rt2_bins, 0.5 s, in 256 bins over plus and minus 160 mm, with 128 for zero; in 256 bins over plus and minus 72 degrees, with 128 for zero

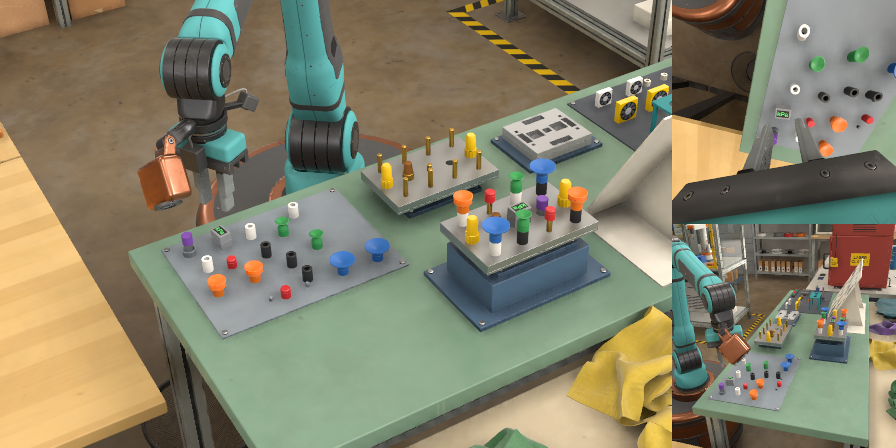R 677 -203 89, 0 1 -100, 62 78 1, 31. Camera 2078 -114 1068, -80 5 -60, 11 99 -6

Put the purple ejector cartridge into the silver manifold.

0 134 99 109 128 128 133 184
